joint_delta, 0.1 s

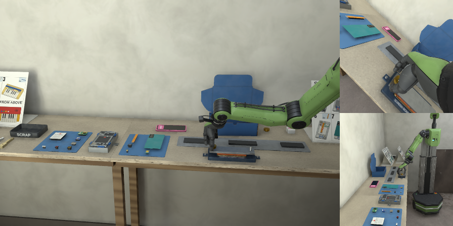R joints 13 37 85 -92 79, 463 -508 54, 0 1 -100, 7 -100 -1, 45, tips 15 19 124, 24 74 126, 7 84 127, -10 40 66. Torso joints 770. Base. Camera 715 815 675, -6 -94 -34, -100 6 0

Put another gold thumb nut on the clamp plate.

R509507510476490496t500499500i501500500m499490498r500500499 B500500500
